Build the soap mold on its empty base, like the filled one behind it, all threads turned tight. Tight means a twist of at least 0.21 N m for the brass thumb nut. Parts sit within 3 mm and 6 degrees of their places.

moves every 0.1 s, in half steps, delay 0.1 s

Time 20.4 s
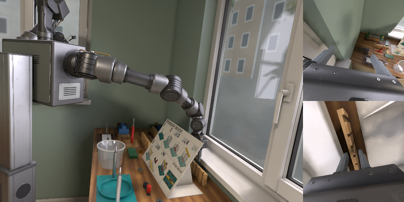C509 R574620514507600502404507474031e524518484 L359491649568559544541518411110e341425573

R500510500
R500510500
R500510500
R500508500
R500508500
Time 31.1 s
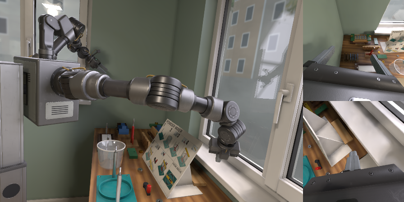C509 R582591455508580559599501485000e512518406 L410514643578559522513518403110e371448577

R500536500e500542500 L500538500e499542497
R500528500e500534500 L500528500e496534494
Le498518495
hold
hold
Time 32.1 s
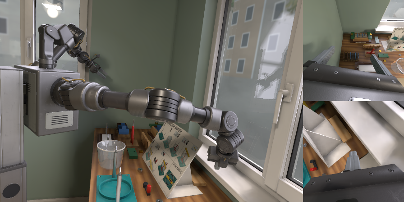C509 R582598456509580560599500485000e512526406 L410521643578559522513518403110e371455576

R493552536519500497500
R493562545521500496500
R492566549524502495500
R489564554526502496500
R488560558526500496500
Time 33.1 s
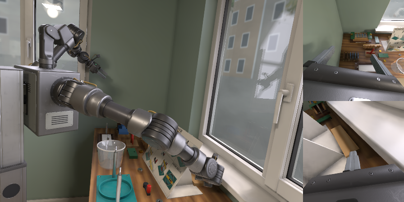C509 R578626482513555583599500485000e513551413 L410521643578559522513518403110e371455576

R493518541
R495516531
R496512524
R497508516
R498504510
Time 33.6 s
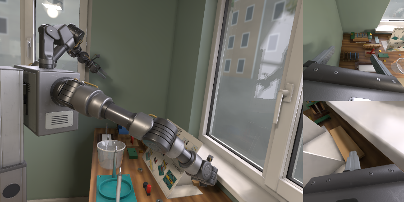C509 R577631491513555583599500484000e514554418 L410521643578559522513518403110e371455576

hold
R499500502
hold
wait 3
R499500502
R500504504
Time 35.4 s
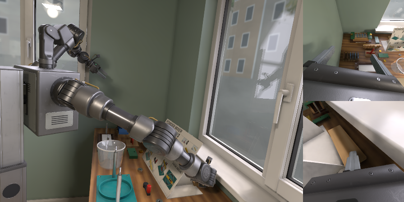C509 R577634494512554583599500485000e514558423 L410521643578559522513518403110e371455576

R500504500
R498506499
R498508499
R500500500
hold
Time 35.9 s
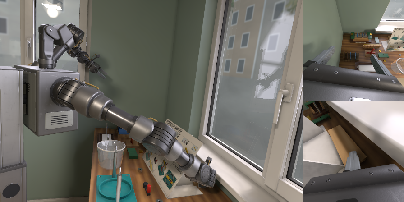C509 R577635495512554583599500485000e514559423 L409521643578558522513518403110e371455576

hold
hold
hold
hold
R501502498
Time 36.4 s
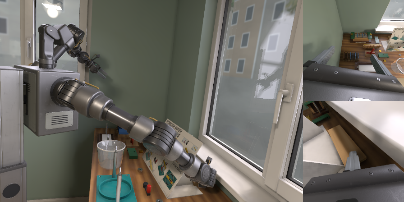C509 R577635495512554583599500485000e514558423 L410521643578559522513518403110e371455576

hold
R498504499
R498506499
hold
R502506496
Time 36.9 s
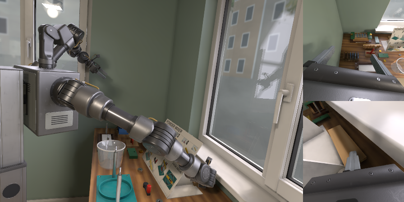C509 R577635494512554583599500485000e514559423 L409521643578558522513518403110e371455576

R503506493
R503506488
R502506486
R503506484
R505506483
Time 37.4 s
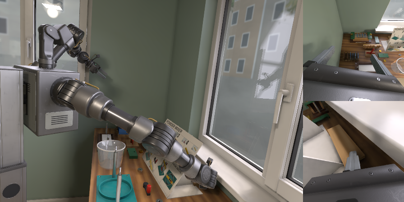C509 R578635492512554583599500485000e513559422 L409521643578559522513518403110e371455576

R506506481
R506506481
R506506481
R505504483
R505504483
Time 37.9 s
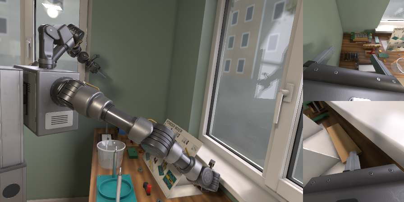C509 R579635487512554583599500485000e513560422 L409521643578559522513518403110e371455576

R505504485
R503504488
hold
hold
R501500498
R500494500
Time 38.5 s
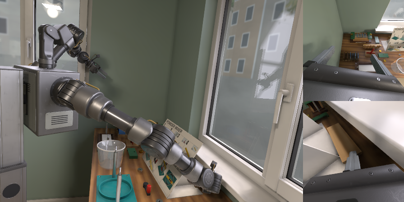C509 R580635485512554583599500485000e513560421 L409521643578559522513518403110e371455576

R497494512
R493496525
R490498533
R490498533498502499500
R490498533
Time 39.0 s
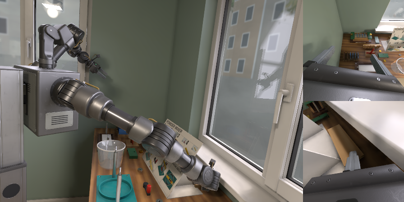C509 R579634490512554583599500485000e513558422 L410521643578559522513518403110e371455576

R493498530
R495504522
R497508512
R498508504
hold
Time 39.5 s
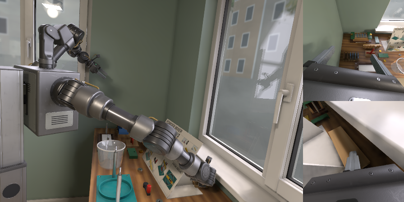C509 R577635496513555583599500484000e514558424 L410521643578559522513518403110e371455576

hold
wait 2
R499508497
R499510497
R498512499
hold
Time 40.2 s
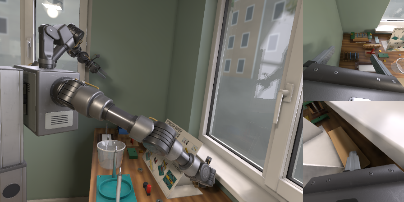C509 R577635496513554583599500484000e514559424 L409521643578558522513518403110e371455576

R499514497
hold
R499516497
hold
R500516496
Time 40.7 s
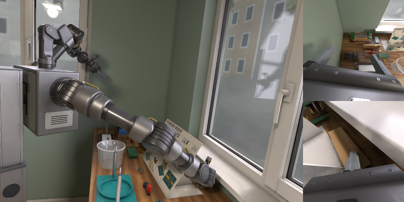C509 R577635496514553583599499484000e514559424 L409521643578558522514518403110e371455576

R499516493
R500516491
R501516487
R503516484
R503516484
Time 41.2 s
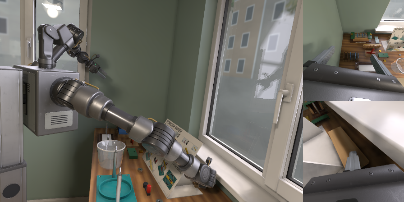C509 R578635494514553583599499484000e513560423 L409521643578558522513518403110e371455576

R504516482
R502516481
R503516479
R504516480
R504516482
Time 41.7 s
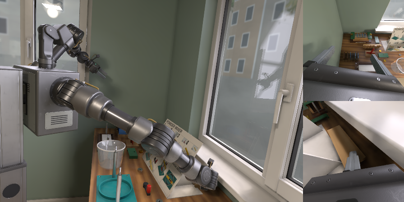C509 R579635490514553583599499484000e513560422 L409521643578558522513518403110e371455576

R503516484
R503516484
R502516486
R500516489
hold
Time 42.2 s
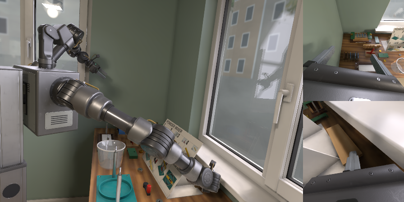C509 R580635486514553583599499484000e513561422 L409521643578558522513518403110e371455576

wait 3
R499514497
hold
R501514498497502503500
R502514501497504503500
R502512501497506501500
R504512500497506501500
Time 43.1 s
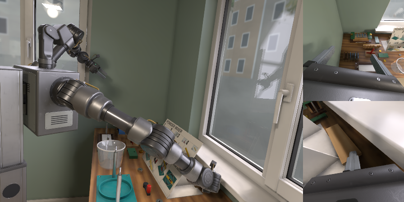C509 R580635486515554583598500483000e513560421 L409521643578558522513518403110e371455576

R504514500497506501500
R504512502497506503500
R504512502497506503500
R504514500497504501500
R503514499497504501500
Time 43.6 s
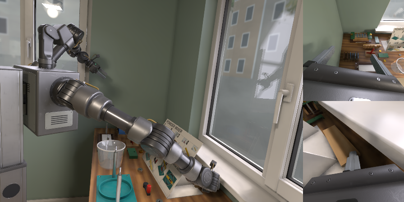C509 R582635487519554582597500477000e513560421 L409521643578558522513518403110e371455576

hold
R498512499
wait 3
R499510497
R499508497
R500508496
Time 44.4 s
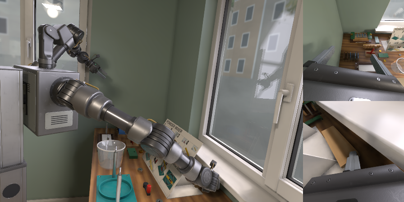C509 R582635487520554582597500476000e513559420 L409521643578558522513518403110e371455576

R501508494
R501506494
R501506492
R501506492
R502506490
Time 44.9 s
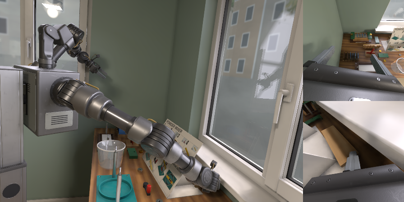C509 R582635486520554581597500476000e513559420 L409521643578559522513518403110e371455576

R503506488
R504504486
R504506486
R505506483
R505506485
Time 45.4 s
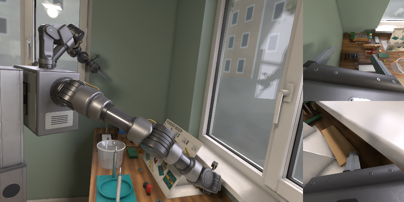C509 R583635483520554581597500476000e512560419 L410521643578559522513518403110e371455576

R505506485
R504504482
R504506480
R504506480
R504506486
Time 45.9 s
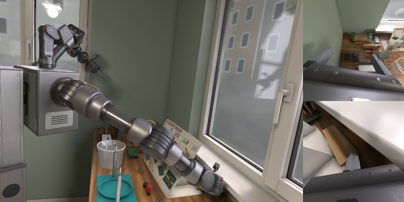C509 R584635480520554581597500476000e512561419 L410521643578559522513518403110e371455576

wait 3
R502504496
hold
R501506492
R502506490
R504504486
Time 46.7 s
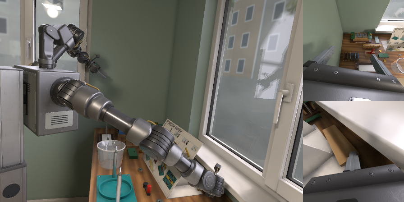C509 R584635478520554581597500476000e512561419 L409521643578559522513518403110e371455576

R505504485
R506506481
R504506482
R504504482
R504504482498502499500
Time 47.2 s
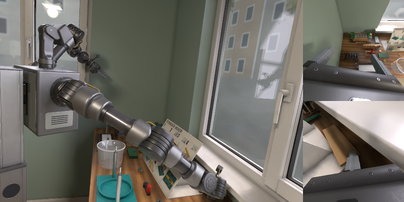C509 R585635475520554581597500476000e511562419 L409521643578559522513518403110e371455576

R506506481
R504504480500502500500
R502504481499504502500
R500506480
R500504480497504501500
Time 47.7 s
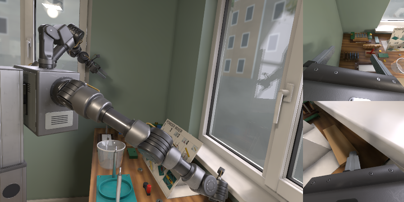C509 R586635470522554581596500474000e510563417 L410521643578559522513518403110e371455576

R498504480498506499500
R498504480498506499500
R496506479499506502500
R495506481499504502500
R494504484497504501500
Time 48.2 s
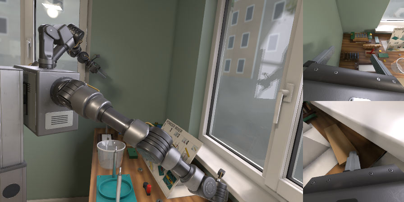C509 R586635466526554580595500469000e509561412 L409521643578559522513518403110e371455576

R496506485498504499500
R499506488
R498506490499502502500
hold
hold
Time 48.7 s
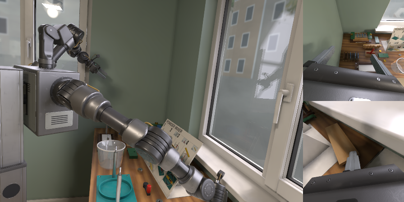C509 R585635464528554579594500467000e508560410 L409521643578559522513518403110e371455576

hold
R499504497
hold
R499502497
R499500497
R499498497498500499500
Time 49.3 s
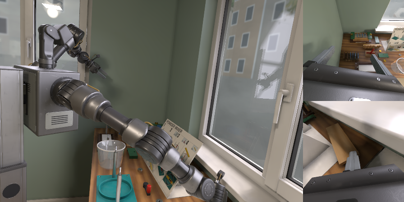C509 R585635464528554579594500467000e509559409 L410521643578559522513518403110e371455576

R501496498
R499492497
R496490500499498502540
R489492510495490502540
R483496523493482501540
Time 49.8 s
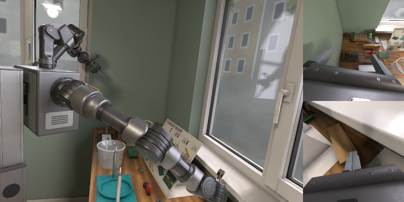C509 R584633464526556579595500469014e509556408 L410521643578559522513518403110e371455576

R479498532492478503540
R477500533491476505540
R478498530491476505540
R484498521494480504534
R490498513497488501500
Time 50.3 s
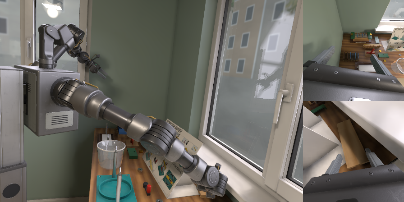C509 R579633471508562578599502488086e513554415 L410521643578559522513518403110e371455576

R495500507
hold
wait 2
R499500502
hold
hold
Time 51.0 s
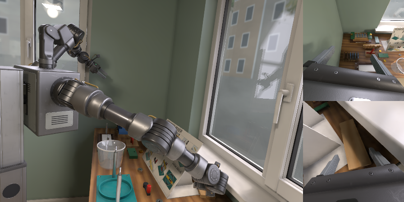C509 R578633472507562578600501490092e513554416 L410521643578559522513518403110e371455576

hold
R499500502499498502500
R499502506
R500504511
R499504513
R500502511
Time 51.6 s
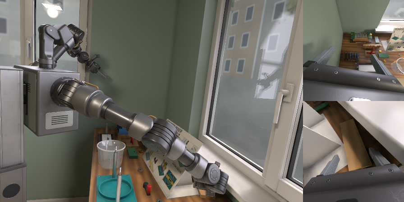C509 R578633474505562578600502491092e513554417 L410521643578559522513518403110e371455576

R501502512
R501504512
R500506511
R500506509
R501506507
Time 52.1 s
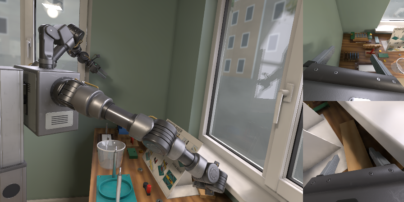C509 R579634477505562578600502491092e514556420 L410521643578559522513518403110e371455576

R499506506
R499506508
R500506509
R500506509
R500506509
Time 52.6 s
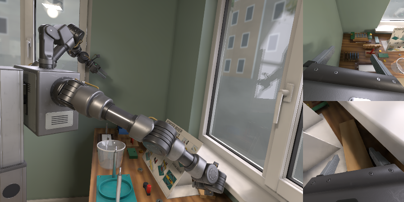C509 R579636479505562578600502491092e514557422 L410521643578559522513518403110e371455576

R500504509
R500506509
R501506507
R499506506
hold
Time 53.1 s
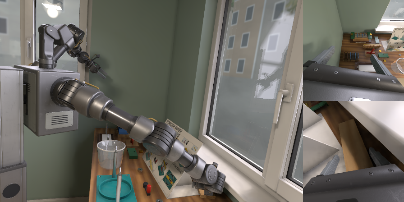C509 R579638481505562578600502491092e514559424 L410521643578559522513518403110e371455576

hold
hold
R500498500500500500460
R500498500500500500460
R500500500500500500460
R500500500500500500460
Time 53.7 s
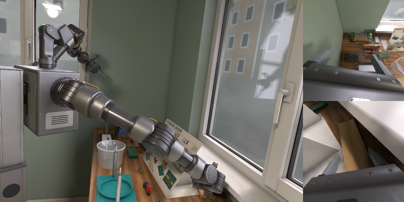C509 R579638481506562578600502491071e514559424 L410521643578559522513518403110e371455576

R500500500500500500460
R500500500502500501490
R500500500502500501490
R499500502500500500490
hold
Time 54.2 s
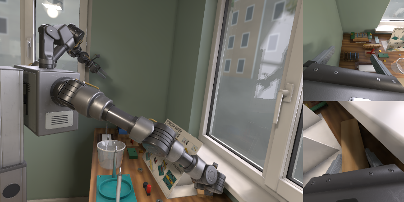C509 R579638481505562578600503491070e514560424 L410521643578559522513518403110e371455576

hold
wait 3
R498498499
R499494497
R498490495
R498484495
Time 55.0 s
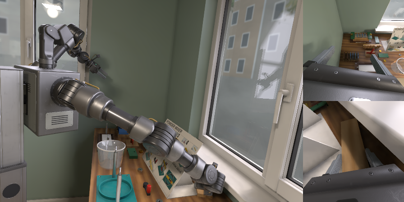C509 R579638481505562578600503491069e514558423 L410521643578559522513518403110e371455576

R499482493
R498480495
R496484494
R498486495
hold
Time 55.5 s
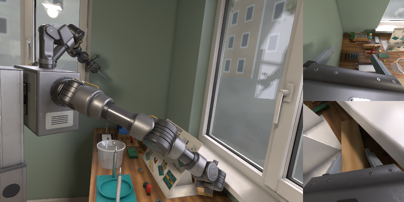C509 R578634479505562578600502491069e514554420 L410521643578559522513518403110e371455576

R498494499
hold
hold
R500498500
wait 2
R499494482 L507492505505508509500e495494496
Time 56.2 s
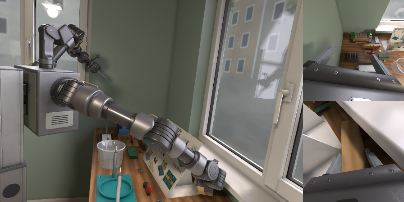C509 R578633479505562578600503491069e514554419 L410521643578559522513518403110e371455576

R498490464498502504500 L516482514512516518500e488488493
R499488452498504505500 L524468519520522529500e486486487
R497488451497502507500 L531458524525526537500e501496487
R500488445495502507500 L537448531533528545500e523506488
R500486445495502507500 L539444537539528552460
